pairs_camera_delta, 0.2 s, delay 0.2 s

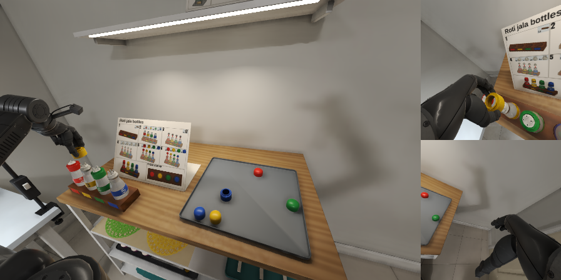R 382 12 136, 7 87 49, 63 -42 65, 96, tips 15 -12 123, 21 106 124, 4 106 125, -13 107 122, -28 104 102. L -518 41 590, 8 87 48, 46 40 -79, 37, tips 16 -20 124, 25 -72 125, 6 -72 125, -10 -43 56, -22 -42 51. Base. Camera 512, -7 -87 -49

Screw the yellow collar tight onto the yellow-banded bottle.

R: position x=+0 y=+0 z=+0 rotation rx=-0.1 ry=+0.0 rz=+0.1 thumb thumb_x=+0 thumb_y=+0 thumb_z=+0 | L: position x=-7 y=+27 z=+15 rotation rx=-0.2 ry=-0.7 rz=-0.3 grip=-15 thumb thumb_x=+2 thumb_y=-33 thumb_z=-10 index index_x=-3 index_y=+18 index_z=-5 middle middle_x=-1 middle_y=+17 middle_z=-5 ring ring_x=+0 ring_y=+0 ring_z=+0 little little_x=+1 little_y=+0 little_z=+0 | base forward=+0 left=+0 turn_left=+0.0
